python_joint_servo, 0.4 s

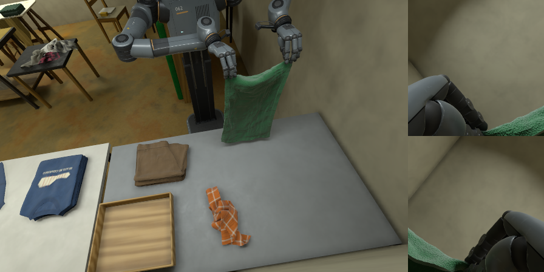R joints 76 44 -76 121 10 -79 91, 584 62 513, 56 11 -82, 81 16 57, 1, tips 18 36 125, 24 53 126, 6 55 126, -13 48 121. L joints 71 111 -87 133 0 -33 105, 586 292 521, 58 -1 -82, -82 4 -58, 0, tips 14 -38 124, 24 -51 125, 6 -52 125, -13 -47 121. Torso joints 857. Base. Camera 1176 -131 999, -56 4 -82, 21 97 -10
right.servo_j([1.324, 0.765, -1.335, 2.104, 0.173, -1.381, 1.595])
right.gripper.move(0.001)
right.move_thumb(0.018, 0.036, 0.125)
right.move_index(0.024, 0.053, 0.126)
right.move_middle(0.006, 0.055, 0.126)
right.move_ring(-0.013, 0.048, 0.121)
left.servo_j([1.236, 1.934, -1.521, 2.324, 0.003, -0.568, 1.841])
left.gripper.move(0.000)
left.move_thumb(0.014, -0.038, 0.124)
left.move_index(0.024, -0.051, 0.125)
left.move_middle(0.006, -0.052, 0.125)
left.move_ring(-0.013, -0.047, 0.121)
torso.move(0.857)
base.move(0.000, 0.000, 0.000)

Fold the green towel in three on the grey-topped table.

right.servo_j([1.323, 0.772, -1.336, 2.110, 0.170, -1.375, 1.589])
right.gripper.move(0.000)
right.move_thumb(0.022, 0.077, 0.104)
right.move_index(0.022, 0.028, 0.114)
right.move_middle(0.006, 0.043, 0.119)
left.servo_j([1.237, 1.933, -1.520, 2.328, 0.006, -0.572, 1.837])
left.move_thumb(0.022, -0.076, 0.105)
left.move_index(0.022, -0.028, 0.114)
left.move_middle(0.006, -0.040, 0.118)
base.move(0.000, 0.000, 0.189)
